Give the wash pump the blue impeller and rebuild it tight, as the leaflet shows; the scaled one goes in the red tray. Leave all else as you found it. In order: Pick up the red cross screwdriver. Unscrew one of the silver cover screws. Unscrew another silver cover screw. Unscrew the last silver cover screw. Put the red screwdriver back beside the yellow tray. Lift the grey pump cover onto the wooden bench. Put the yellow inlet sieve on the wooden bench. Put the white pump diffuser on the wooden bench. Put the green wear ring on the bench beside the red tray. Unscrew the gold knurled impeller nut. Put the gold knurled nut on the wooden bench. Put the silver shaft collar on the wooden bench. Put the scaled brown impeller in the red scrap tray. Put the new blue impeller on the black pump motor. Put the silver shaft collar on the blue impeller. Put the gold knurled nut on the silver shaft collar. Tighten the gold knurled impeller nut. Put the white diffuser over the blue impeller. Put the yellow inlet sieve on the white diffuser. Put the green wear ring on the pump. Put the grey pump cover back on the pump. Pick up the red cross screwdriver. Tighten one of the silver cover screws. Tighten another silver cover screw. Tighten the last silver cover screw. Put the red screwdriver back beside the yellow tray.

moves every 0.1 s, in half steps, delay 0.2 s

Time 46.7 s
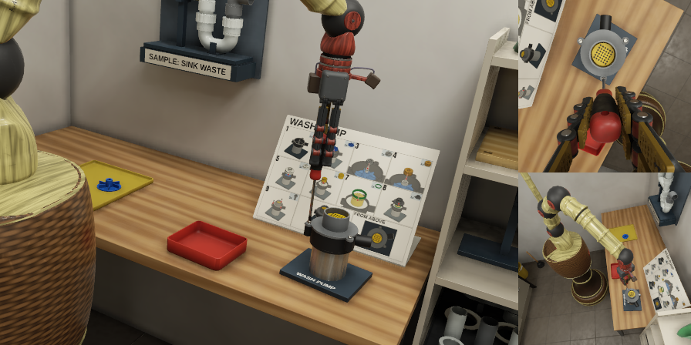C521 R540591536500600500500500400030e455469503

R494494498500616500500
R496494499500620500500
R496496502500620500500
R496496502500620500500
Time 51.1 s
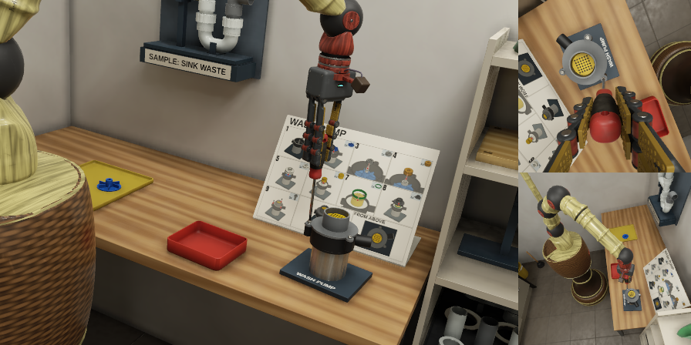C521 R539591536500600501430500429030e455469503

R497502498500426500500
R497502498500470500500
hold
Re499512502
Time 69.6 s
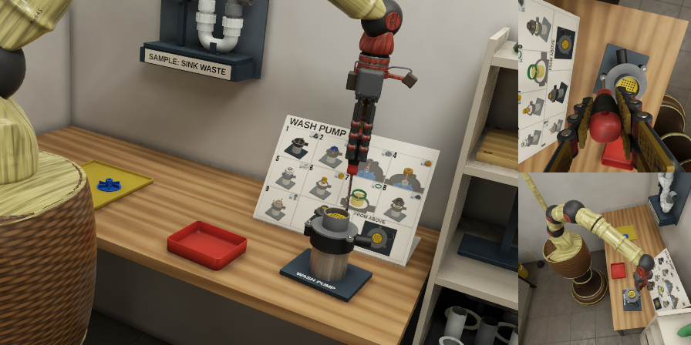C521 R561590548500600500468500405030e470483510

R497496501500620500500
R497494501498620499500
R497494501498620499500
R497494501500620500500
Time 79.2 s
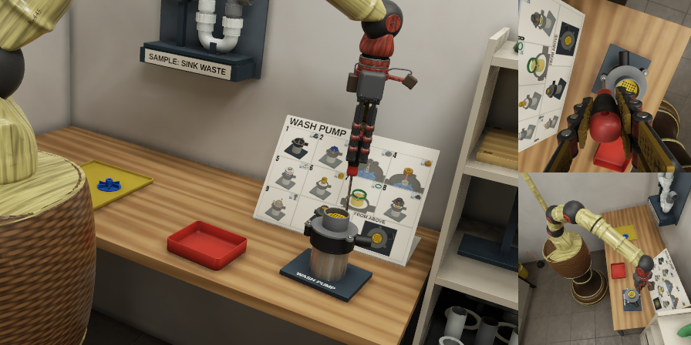C521 R562591547500600500495500400030e471483510

R497502498500498500500
hold
hold
R497494498
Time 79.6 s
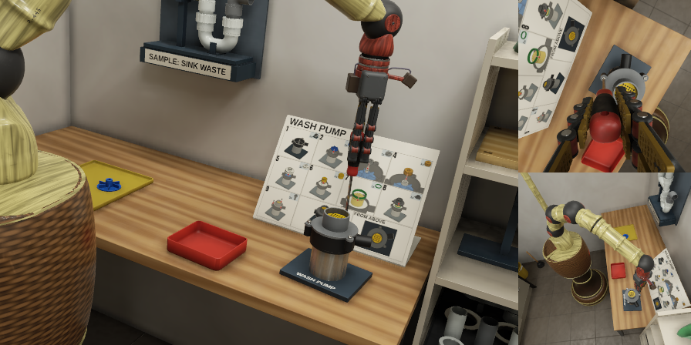C521 R561591547500600500500500400030e470484510

R496488499500506500500
R496486499500546500500
R496488499498592499500
R496494499498616499500
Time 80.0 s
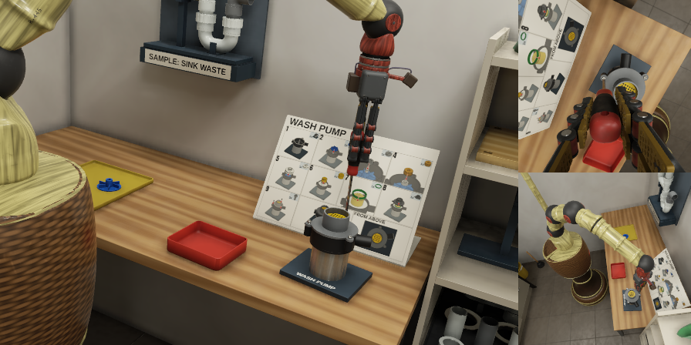C521 R562590547499600500495500400030e470484510

R494496501498620499500
R497496501500620500500
R497496501500620500500
R497496501500620500500
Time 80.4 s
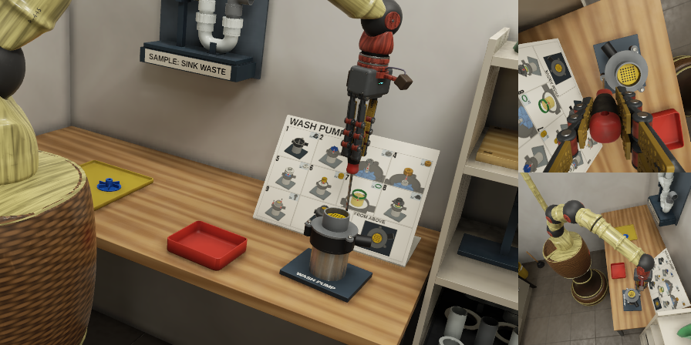C521 R561590548500600499424500435030e470483510

R497496501498622499500
R497494501498622499500
R500494500500620500500
R500496500501620498500
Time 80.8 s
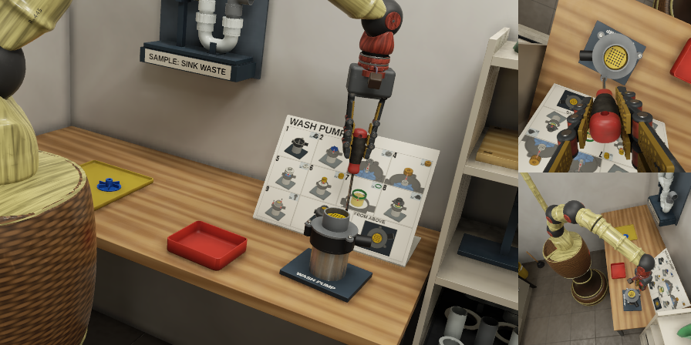C521 R561590548500600499401500516030e470483511

R498496499500620500500
R497496498500620500500
R499494497500622500500
R499496497500622500500
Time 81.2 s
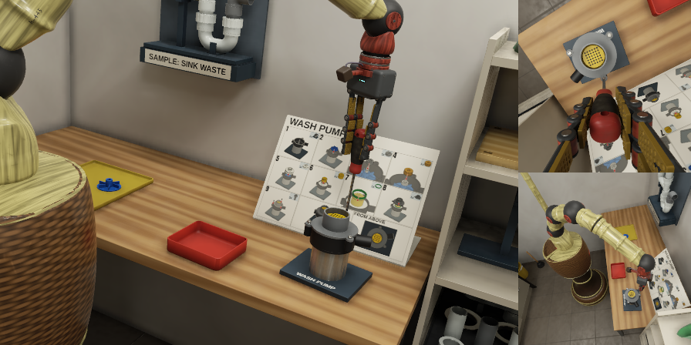C521 R562590548500600500448500586030e470484511

R499496497498620499500
R498496496498620499500
R497496498500620500500
R495496497501622498500
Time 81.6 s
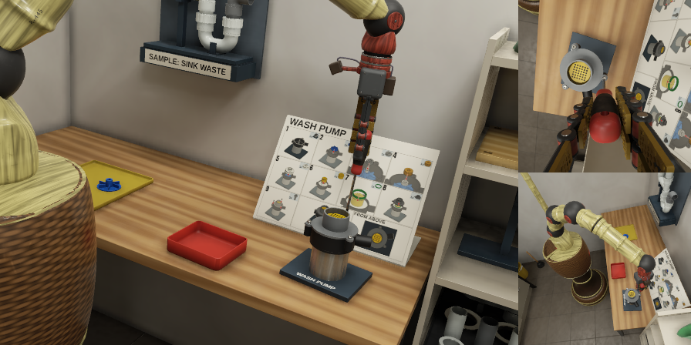C521 R562590548500600500532500595030e471484511

R496496495500622500500
R496494495500620500500
R497496498500612500500
R497502498498572499500
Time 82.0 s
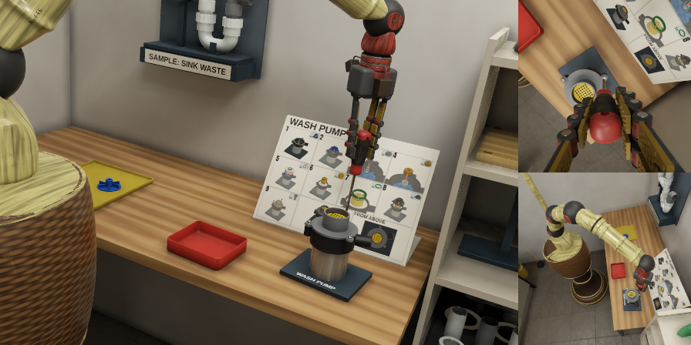C521 R562590548500600500593500536030e471484510

R497508498498520499500
R496506499500458500500
R497502501500408500500
R497502501500384500500
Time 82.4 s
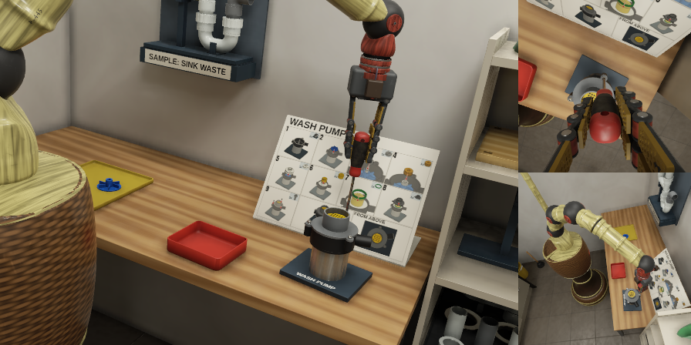C521 R562591547500600500600500499030e471484510

R497502501500378500500
R496502499502378501500
R496502499502378501500
R494502501500378500500
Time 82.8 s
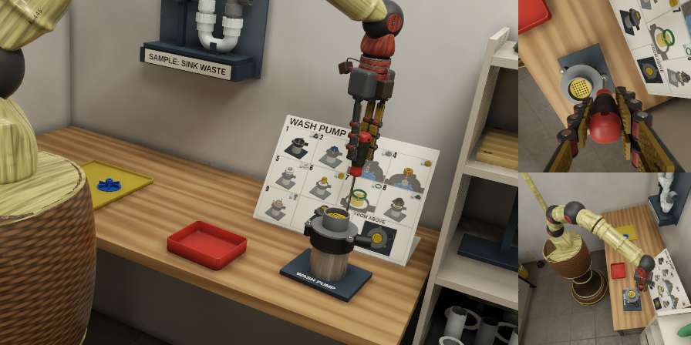C521 R562591548500600500569500572030e471484511

R494502501500378500500
R493502500500378500500
R493502500500378500500
R494502498500378500500
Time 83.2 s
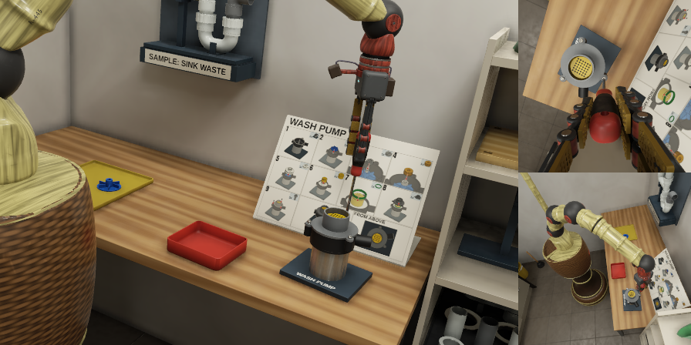C521 R562591548500600500490500599030e471484511

R494502498500378500500
R494502498500378500500
R492502497500378500500
R493500495500378500500
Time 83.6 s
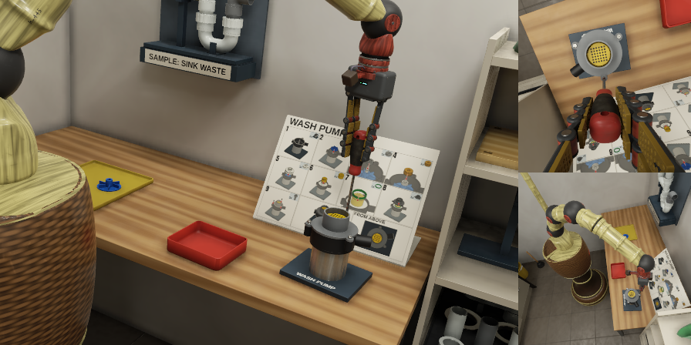C521 R562591548500600500417500556030e471484511

R493500495500378500500
R495500497500378500500
R495500497500378500500
R495500497500378500500
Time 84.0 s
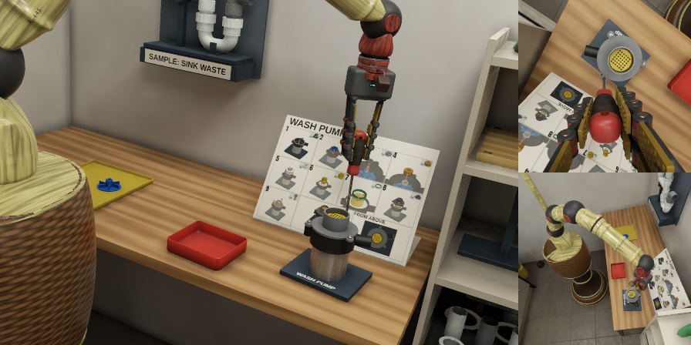C521 R561591548500600500404500473030e470483510

R496500495500378500500
R496500495500378500500
R498500496500386500500
R497500498500426500500
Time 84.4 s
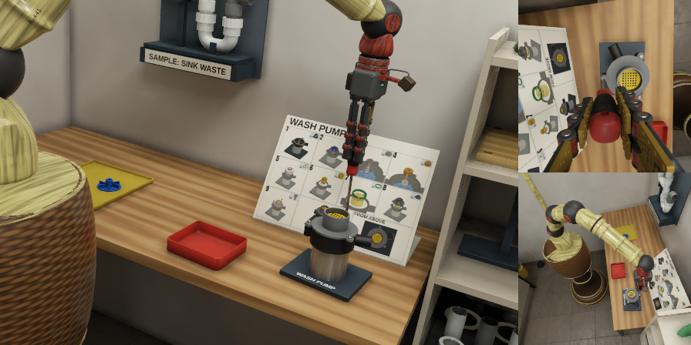C521 R561591548500600500458500409030e470483510

R497500498500470500500
hold
hold
R495488497
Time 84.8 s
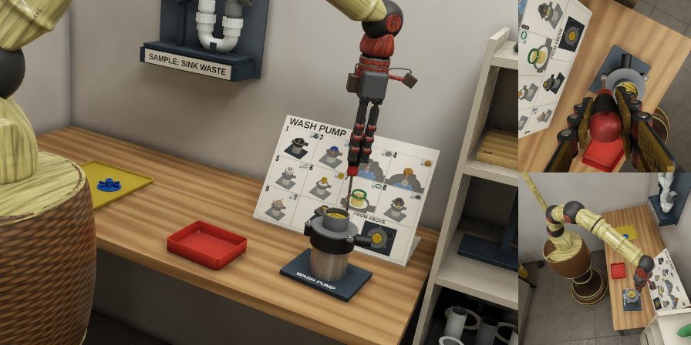C521 R562591547500600500500500400030e471484510

R495478497498506499500
R498472499499544497500
R498478499500586500500
R502484497500610500500
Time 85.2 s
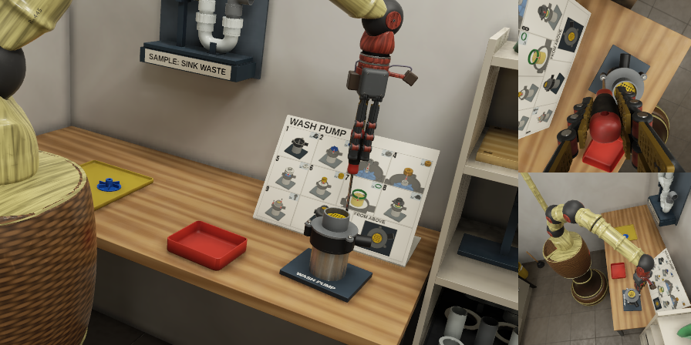C521 R561589547500600500496500400030e470483510

R506486495500614500500
R511486491500614500500
R511486488500614500500
R513486485498614499500
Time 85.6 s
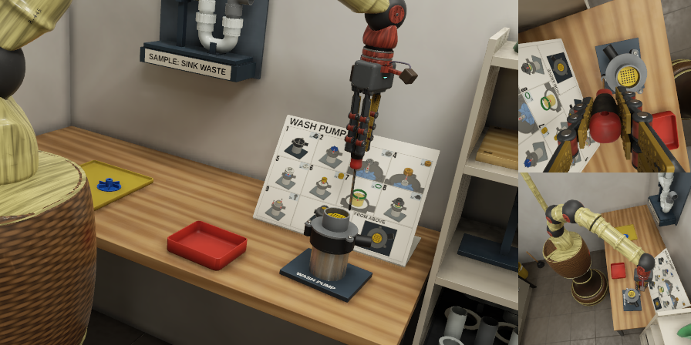C521 R563586547500600500427500431030e470482510

R513486482498612499500
R511486476500612500500
R511486474500614500500
R510484471500614500500
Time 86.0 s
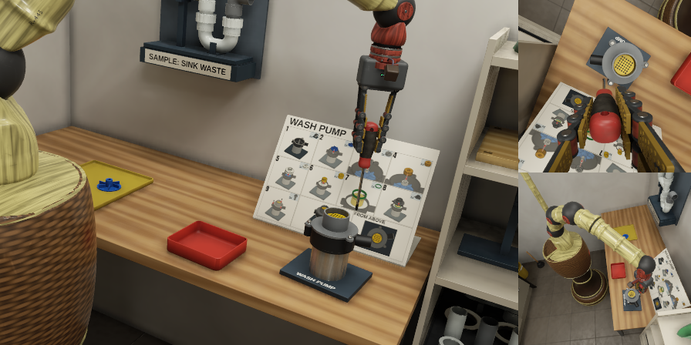C521 R566584544500600500400500506030e472483508

R507486468498614499500
R501488467498614499500
R497490466498614499500
R495492465500614500500
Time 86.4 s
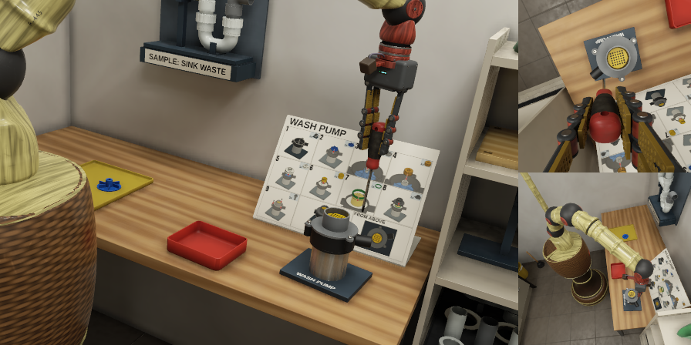C521 R569582537500600500437500577030e473483506

R492494465500614500500
R488496468500612500500
R484496470498612499500
R482496473498614499500
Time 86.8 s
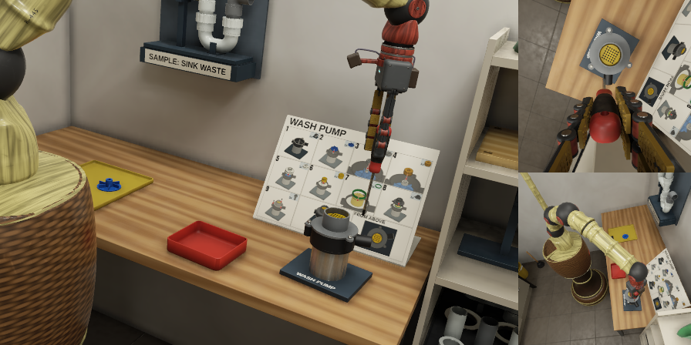C521 R568582531499600500513500599030e472481502

R480496476500614500500
R482494480500614500500
R480496484500614500500
R480496486498614499500
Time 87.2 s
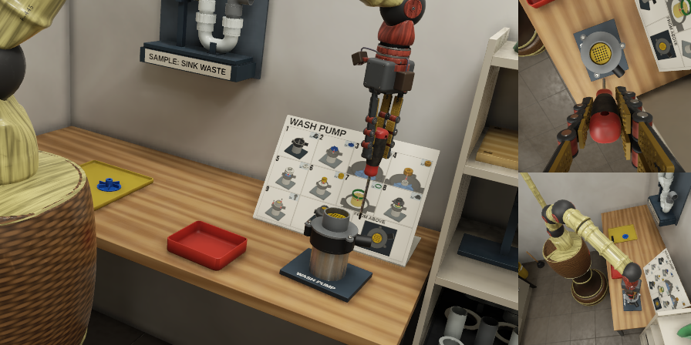C521 R565582525500600500581500558030e469478499

R484494489500614500500
R487494491500614500500
R490496493500606500500
R492502497500568500500
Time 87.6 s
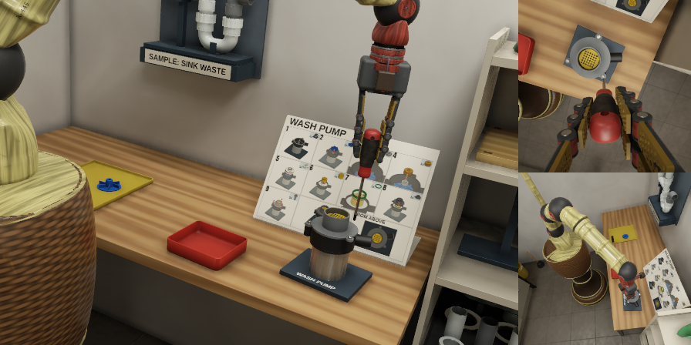C521 R562582523500600500598500480030e467475498

R496506499500526500500
hold
R498500499
hold
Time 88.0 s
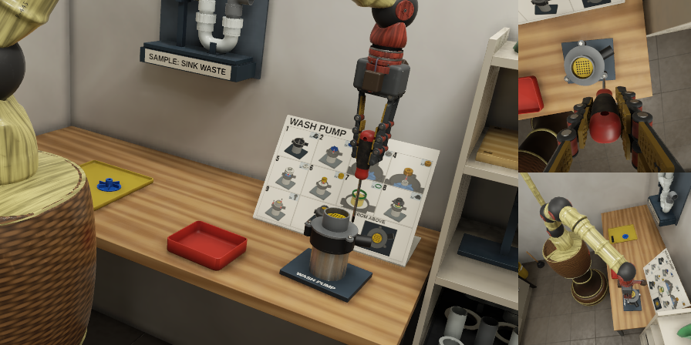C521 R561583523500600500582500443030e466475498

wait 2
R497496498500502500500
R496506499
R496522499
R497532498
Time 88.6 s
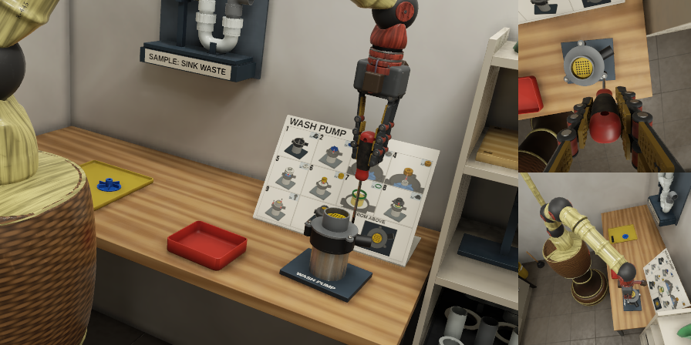C521 R561583523500600500582500443030e466475498

R497528498
R497520498
R496514499
R496508499499474497500
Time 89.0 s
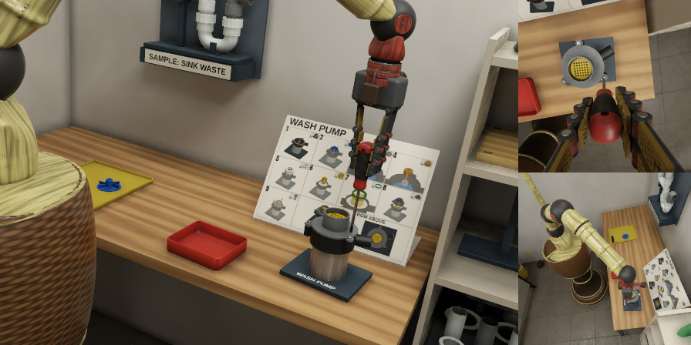C521 R561589523499600500582501442030e468477498

R497500501500428500500
R498500499500394500500
R500500500502382501500
R498500499502380501500
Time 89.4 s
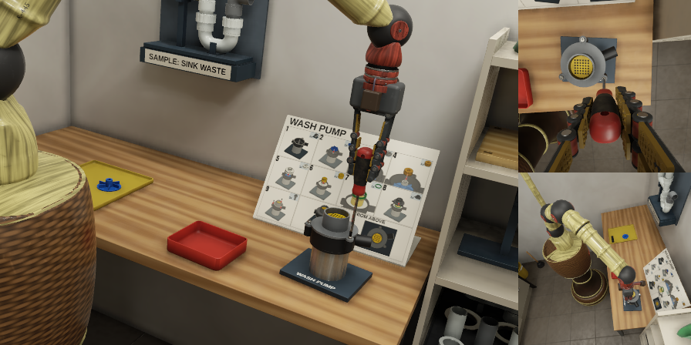C521 R561592523500600500593500462030e468478498

R497500501500378500500
R496500499500378500500
R496500499500380500500
R496500499502380501500
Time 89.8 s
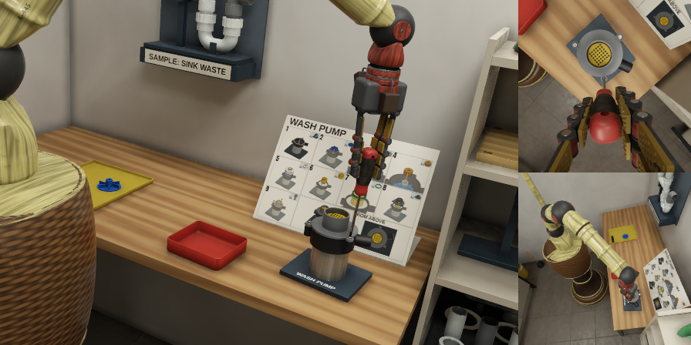C521 R561592523500600500589500546030e469478499

R496500499502380501500
R494500501500380500500
R494500501500380500500
R493500500500380500500
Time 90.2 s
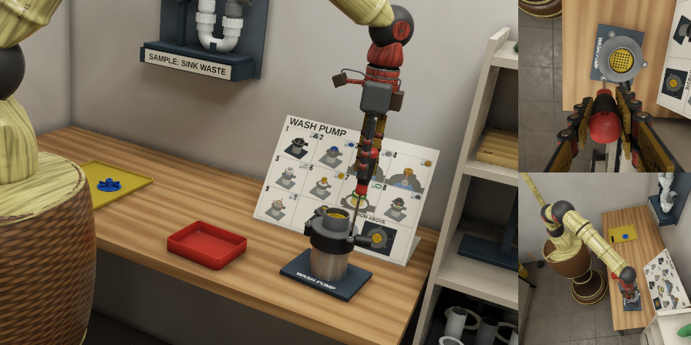C521 R561592523500600500523500597030e469478498

R494500498500380500500
R494500498500380500500
R495500497499380502500
R495500497499378502500
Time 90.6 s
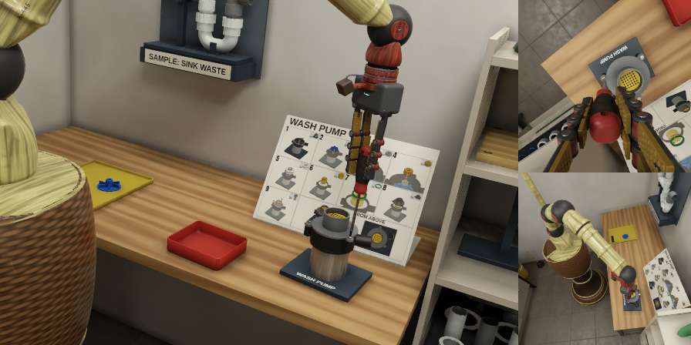C521 R561592524500600500441500581030e468478499

R495500497500378500500
R493500495500380500500
R493500495500380500500
R495500497500380500500
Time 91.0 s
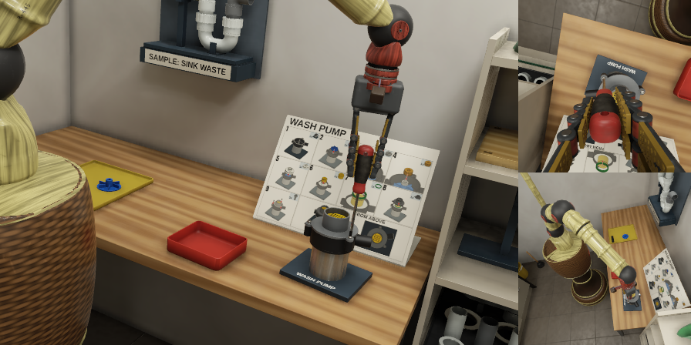C521 R561592523500600500400500506030e468478499

R495500497500380500500
R496500495500380500500
R496500495500380500500
R498500496500406500500
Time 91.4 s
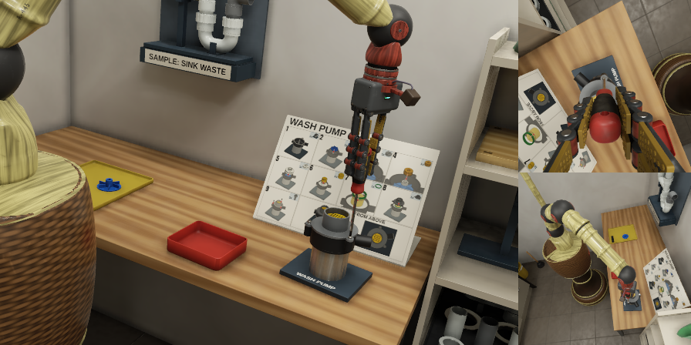C521 R560592523500600500430500428030e468478498

R497500498498450499500
hold
hold
hold
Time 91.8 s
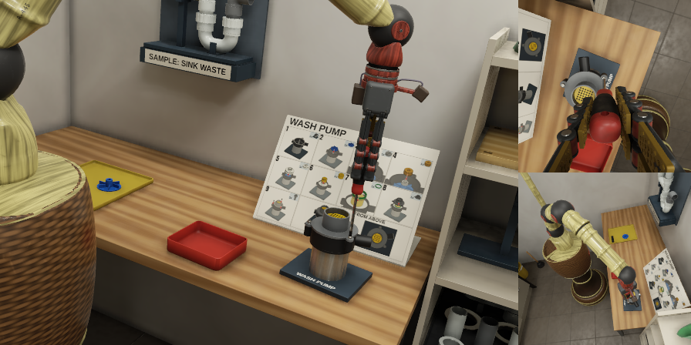C521 R561591523500600500487500401030e469478498

R497492498
R497486498500510500500
R497486498500550500500
R496490499498592499500
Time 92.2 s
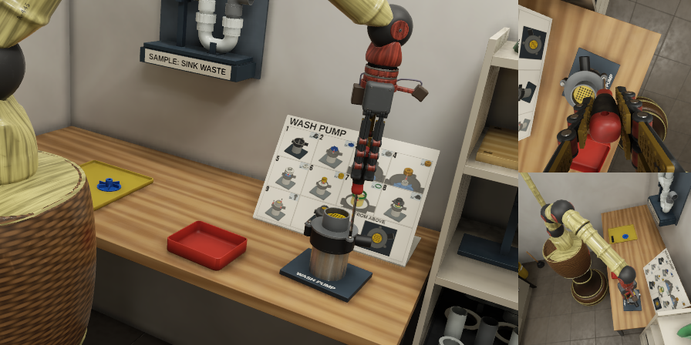C521 R561591523500600500488500401030e468478498

R494494501498616499500
R496494502498620499500
R499496502500620500500
R500496500500620500500
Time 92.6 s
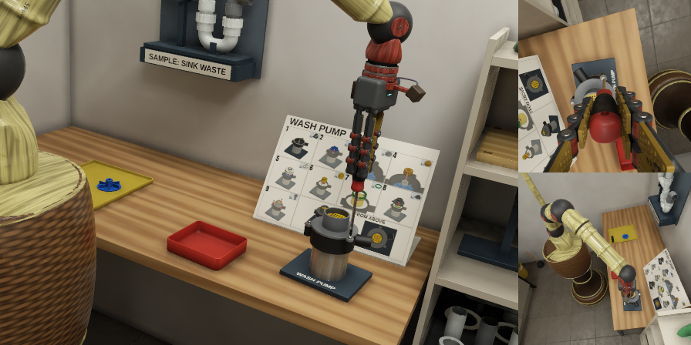C521 R560590523500600499430500429030e468477498

R498496499500620500500
R498494499498620499500
R497494501498620499500
R499496502501622498500
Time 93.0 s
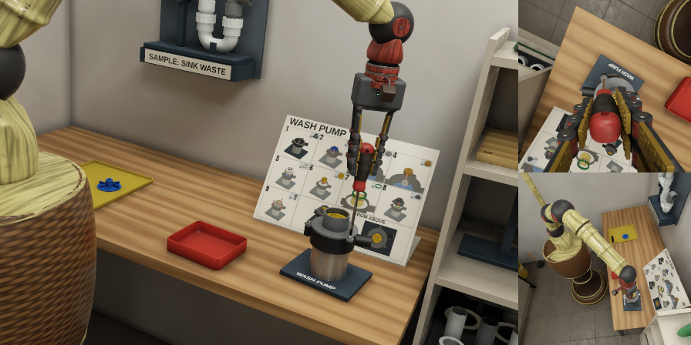C521 R561590523499600500400499507030e468477499

R498496499501622498500
R499496497500620500500
R499496497500620500500
R499496497500620500500
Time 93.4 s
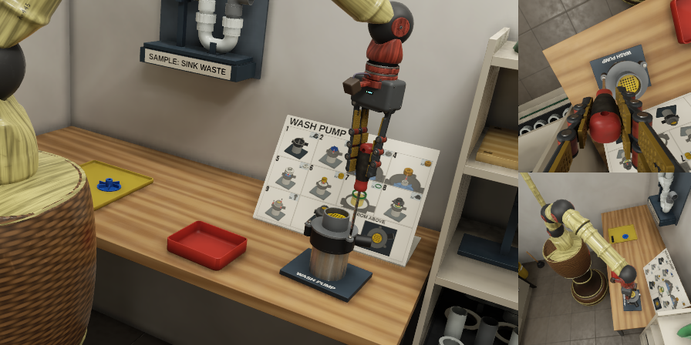C521 R561590524500600500441500581030e468477499

R498496496500622500500
R498494496500622500500
R497496498500620500500
R497496498498620499500
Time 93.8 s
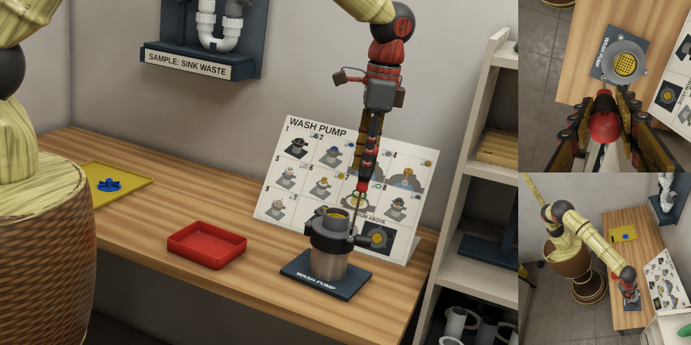C521 R561590523500600500524500597030e468478498

R497496498498620499500
R497496498500620500500
R495496497500622500500
R496496495500614500500
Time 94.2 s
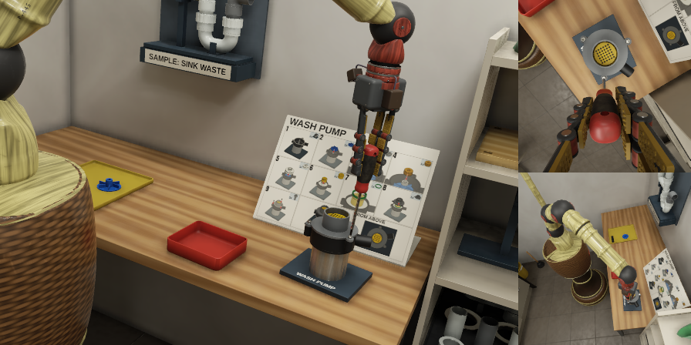C521 R561590523500600500589500545030e468478498

R495502497501572498500
R497508498501520498500
R496508499498456499500
R497500501498408499500
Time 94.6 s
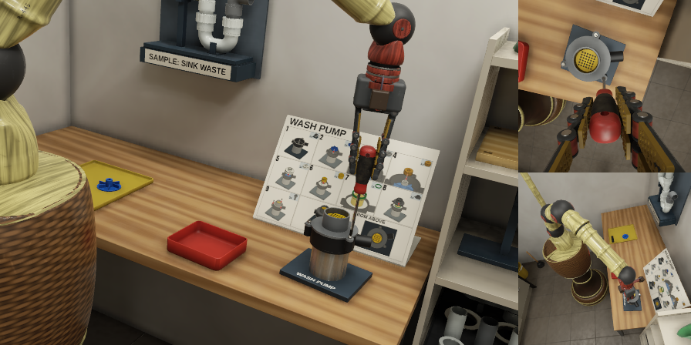C521 R561591522500600501598500482030e468478498

R497500501500384500500
R497500501500378500500
R497500501500378500500
R497500501500378500500
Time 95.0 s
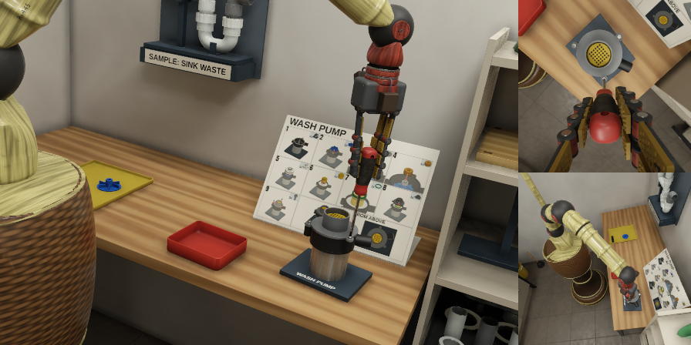C521 R561591523500600500590500544030e469478498

R496500499500378500500
R496500499500378500500
R496500499500376500500
R496500499500376500500
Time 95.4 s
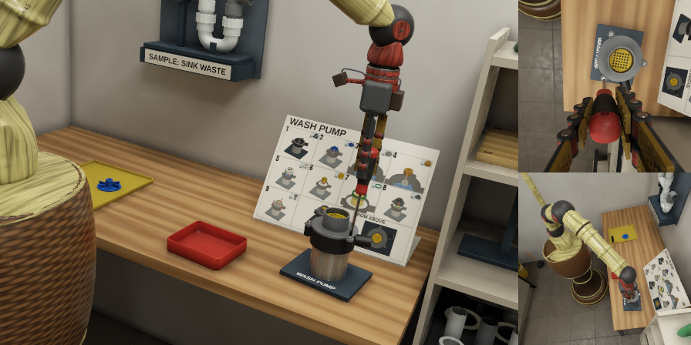C521 R561591523500600500525500597030e469478499

R494500498500378500500
R494500498500378500500
R494500498500378500500
R494500498500378500500
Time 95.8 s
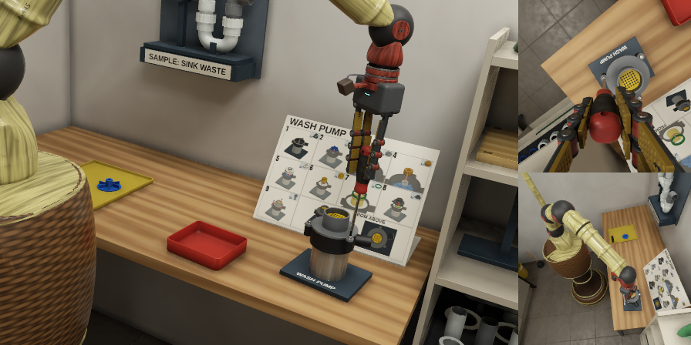C521 R561591523500600500442500581030e469478499

R494500498498376499500
R494500498498376499500
R495500497500378500500
R495500497500378500500
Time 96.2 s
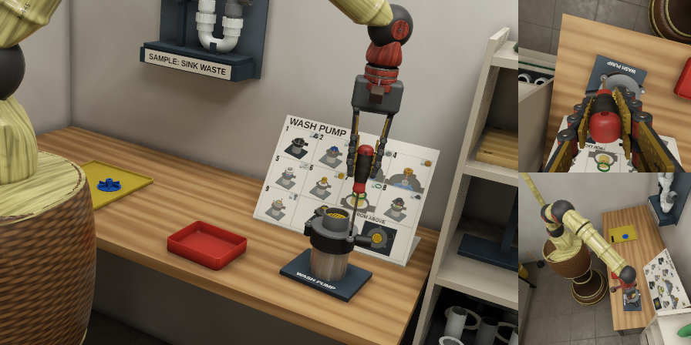C521 R561591524500600500400500507030e468478499

R495500497500378500500
R495500497500378500500
R496500495500378500500
R496500495501384498500
